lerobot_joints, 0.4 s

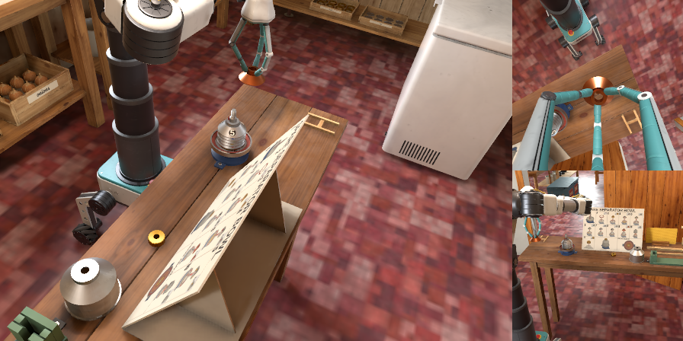R joints 70 29 -81 127 75 -100 64, 426 -7 139, 1 0 -100, 86 51 1, 26, tips 0 -17 199, 17 10 199, -18 11 199. Torso joints 466. Base. Camera 750 -942 715, -20 69 -70, 92 38 11
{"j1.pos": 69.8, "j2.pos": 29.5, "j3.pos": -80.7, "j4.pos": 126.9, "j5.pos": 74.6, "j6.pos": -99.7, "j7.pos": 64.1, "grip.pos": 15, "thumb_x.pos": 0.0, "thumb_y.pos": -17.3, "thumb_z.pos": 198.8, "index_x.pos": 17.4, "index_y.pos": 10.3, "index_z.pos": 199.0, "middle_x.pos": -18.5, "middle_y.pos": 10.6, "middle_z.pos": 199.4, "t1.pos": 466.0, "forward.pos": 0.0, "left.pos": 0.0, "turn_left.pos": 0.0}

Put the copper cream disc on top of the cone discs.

{"j1.pos": 76.0, "j2.pos": 45.7, "j3.pos": -76.6, "j4.pos": 131.2, "j5.pos": 84.2, "j6.pos": -98.8, "j7.pos": 63.3, "grip.pos": 7, "thumb_x.pos": 0.0, "thumb_y.pos": -6.7, "thumb_z.pos": 195.5, "index_x.pos": 3.0, "index_y.pos": 2.7, "index_z.pos": 194.5, "middle_x.pos": -2.1, "middle_y.pos": 1.3, "middle_z.pos": 193.9, "t1.pos": 467.3, "forward.pos": -0.1, "left.pos": 0.1, "turn_left.pos": 0.0}
